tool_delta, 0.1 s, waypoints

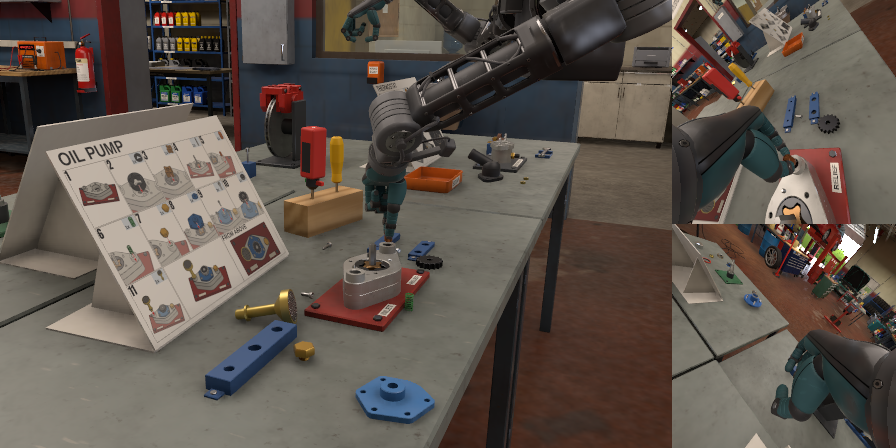R 71 29 1884, -1 100 1, -100 -1 4, 13, tips 17 27 107, 17 67 108, 6 43 74, -10 41 66. L 92 321 1036, -1 100 0, 10 1 -100, 3, tips 15 -34 124, 16 -58 126, 6 -45 62, -10 -43 56. Base. Camera 417, 0 29 96, 100 -1 0

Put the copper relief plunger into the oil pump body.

R500500500 L500500504504498500498t500491498i502509497m500500500r500500500
